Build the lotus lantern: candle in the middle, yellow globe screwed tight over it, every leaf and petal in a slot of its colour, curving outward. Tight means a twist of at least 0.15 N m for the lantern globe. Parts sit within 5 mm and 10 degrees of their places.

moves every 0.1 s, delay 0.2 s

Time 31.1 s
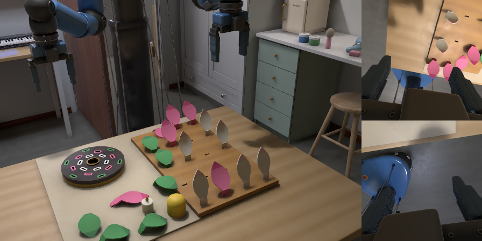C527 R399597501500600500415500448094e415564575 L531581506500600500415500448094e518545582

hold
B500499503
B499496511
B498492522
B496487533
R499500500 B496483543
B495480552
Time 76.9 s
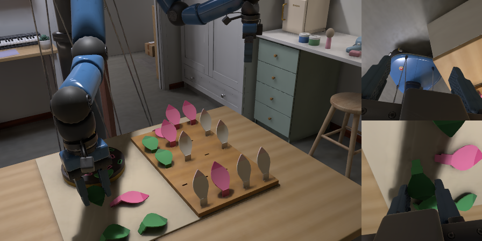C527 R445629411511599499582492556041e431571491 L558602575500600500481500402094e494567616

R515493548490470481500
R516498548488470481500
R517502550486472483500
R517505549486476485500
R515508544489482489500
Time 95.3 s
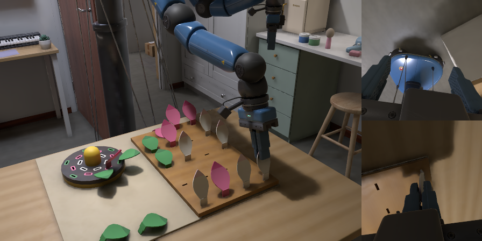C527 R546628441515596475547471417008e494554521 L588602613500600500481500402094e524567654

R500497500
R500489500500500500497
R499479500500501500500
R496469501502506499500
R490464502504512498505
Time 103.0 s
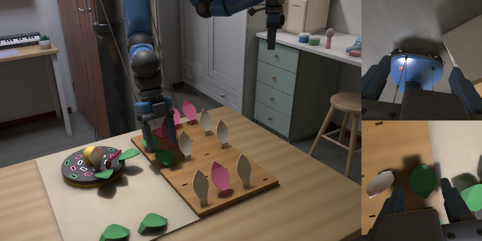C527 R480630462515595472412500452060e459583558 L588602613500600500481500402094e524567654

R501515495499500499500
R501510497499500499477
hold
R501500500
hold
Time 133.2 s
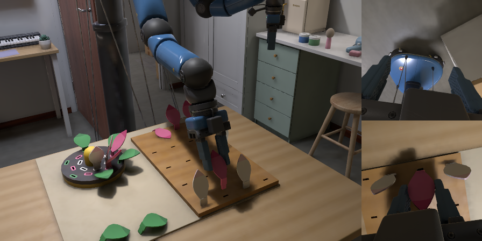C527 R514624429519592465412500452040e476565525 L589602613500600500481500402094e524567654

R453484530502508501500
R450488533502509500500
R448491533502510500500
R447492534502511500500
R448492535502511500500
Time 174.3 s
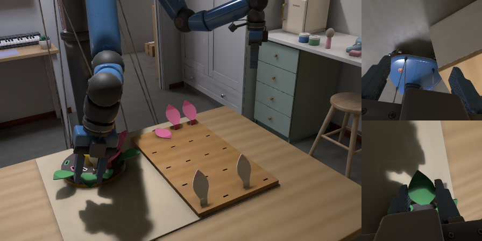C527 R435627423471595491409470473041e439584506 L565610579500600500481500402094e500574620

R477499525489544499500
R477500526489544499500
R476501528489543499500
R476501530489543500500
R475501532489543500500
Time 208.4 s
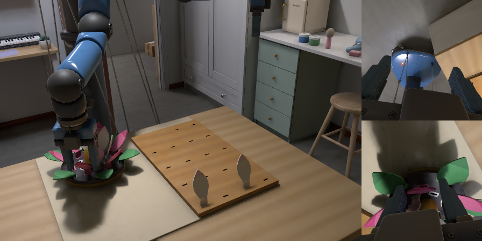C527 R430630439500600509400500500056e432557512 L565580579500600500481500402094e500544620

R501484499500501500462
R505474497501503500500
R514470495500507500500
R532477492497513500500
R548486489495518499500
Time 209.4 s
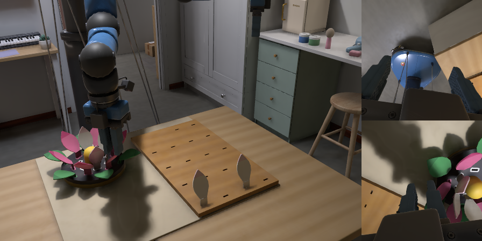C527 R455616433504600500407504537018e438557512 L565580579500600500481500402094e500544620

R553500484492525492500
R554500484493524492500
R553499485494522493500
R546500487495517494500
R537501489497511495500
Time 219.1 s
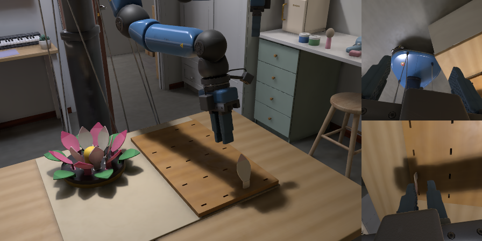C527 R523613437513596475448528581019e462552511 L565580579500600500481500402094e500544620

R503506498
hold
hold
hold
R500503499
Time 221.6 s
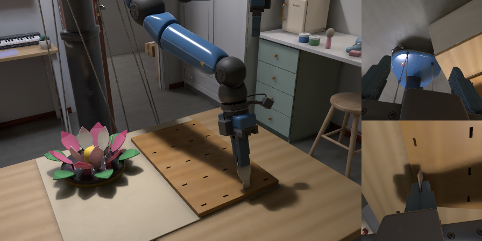C527 R532628433513596474454529584003e473543502 L565580579500600500481500402094e500544620

R498480500
R492476502
R483478504
R469480507501500499500
R457481511502500499500
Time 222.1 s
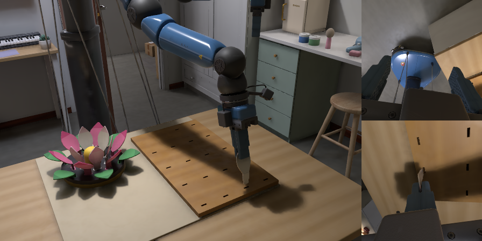C527 R531621434514596474454529584003e469546506 L565580579500600500481500402094e500544620

R450483514503500499500
R448484515503499499500
R448485517503499500500
R448486519503497500500
R448486521503491501500
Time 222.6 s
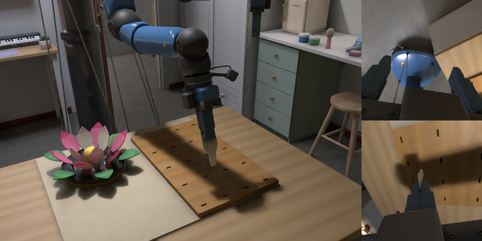C527 R508610439516596478454527585003e452557517 L565580579500600500481500402094e500544620

R448486522502484502500
R449486521501479503500
R450487521500475503500
R451489520499474503500
R452490519499473502500
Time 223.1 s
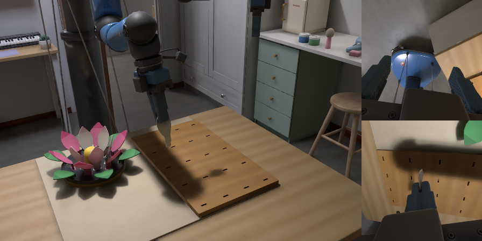C527 R479602449518597484436524573003e438562531 L565580579500600500481500402094e500544620

R452492517499473502500
R451494515498474502500
R450496513498475502500
R448499510498477502500
R447506506499480501500
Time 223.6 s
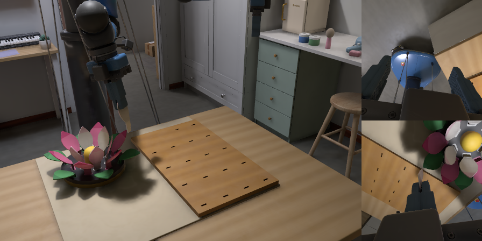C527 R453596459521597491408523533003e433563540 L565580579500600500481500402094e500544620

R447513502500484500500
R452525499501491500500
R460536497503497500500
R473540497
R485539498501500500500
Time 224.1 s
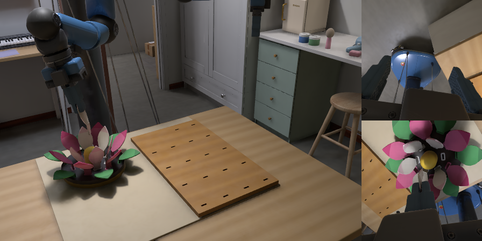C527 R425602461523597496403523501003e431563538 L565580579500600500481500402094e500544620

R494530499
R498520500500500501500
R500510501
hold
R500500500
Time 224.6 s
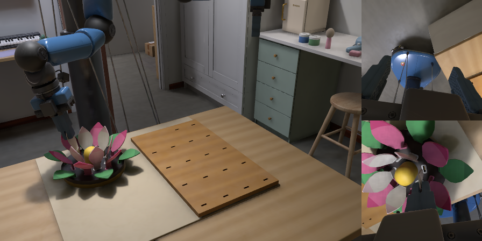C527 R417619459523597499403523501003e430563535 L565580579500600500481500402094e500544620

hold
hold
R499501500
R499503499501501499500
R499505499
R499505500
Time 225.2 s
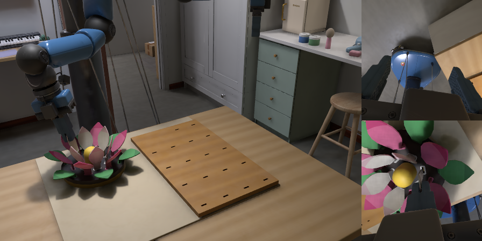C527 R417621459523597500403523502003e430563536 L565580579500600500481500402094e500544620

R500505500
R500505500
R500505500
R500504500
R500502500
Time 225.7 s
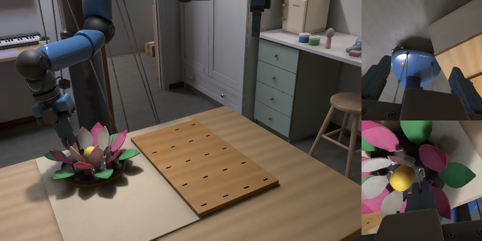C527 R417624459524597500403524502003e429563535 L565580579500600500481500402094e500544620

hold
hold
R500500500500500500513
hold
hold
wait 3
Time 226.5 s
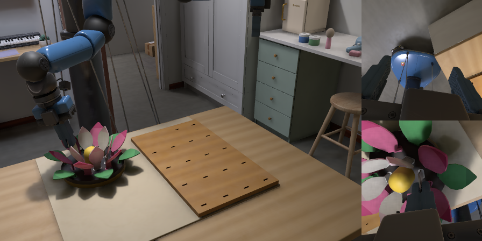C527 R417625459524597500403524502005e429563535 L565580579500600500481500402094e500544620

R499498501
R497492501
R496484500499500500540
R494472499498500502540
R493461499497499506540
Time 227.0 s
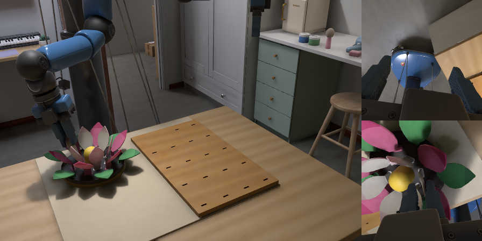C527 R416623459524597500403524502016e429563535 L565580579500600500481500402094e500544620

R495452498493496512540
R499448498491494516540
R502452498492494515540
R503461499493495512540
R502472499496498507527
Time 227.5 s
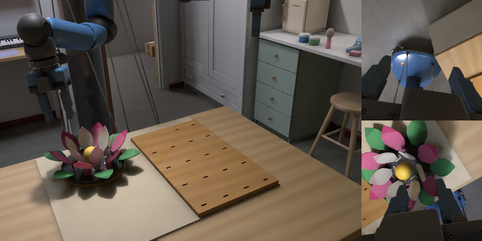C527 R414601458508599490400508496053e431563538 L565580579500600500481500402094e500544620

R501483500498500503500
R499493499
hold
R500500500
hold
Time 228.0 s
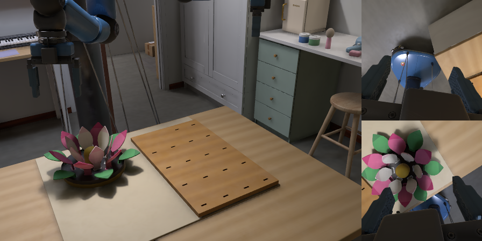C527 R415588458497598482400495492094e432563540 L565580579500600500481500402094e500544620

hold
hold
hold
hold
hold
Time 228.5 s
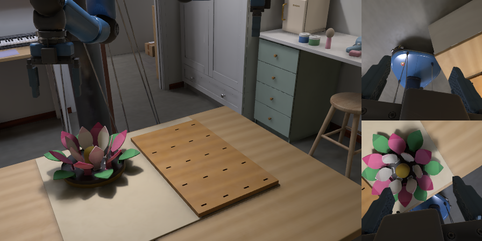C527 R415588458497598483400495492094e432563539 L565580579500600500481500402094e500544620

hold
hold
hold
hold
hold
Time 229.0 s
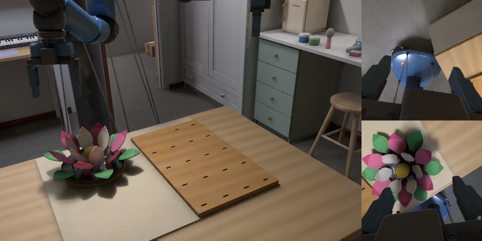C527 R415588458497598483400495492094e432563539 L565580579500600500481500402094e500544620

done
